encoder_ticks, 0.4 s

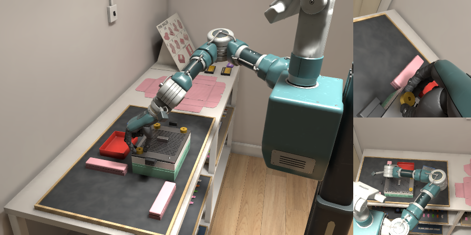R joints 99 30 -107 115 55 -62 76, 509 39 112, 0 -1 -100, 93 37 -1, 18, tips 16 29 124, 23 63 125, 6 62 126, -10 40 61, -21 39 55. Torso joints 647. Base. Camera 21 855 743, 35 -81 -48, -91 -41 2
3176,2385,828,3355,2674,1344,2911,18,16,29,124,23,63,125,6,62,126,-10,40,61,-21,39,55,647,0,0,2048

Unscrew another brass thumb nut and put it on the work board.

3211,2430,781,3276,2977,1611,2305,3,15,45,119,22,54,122,6,55,122,-10,41,57,-21,40,52,646,0,0,2048
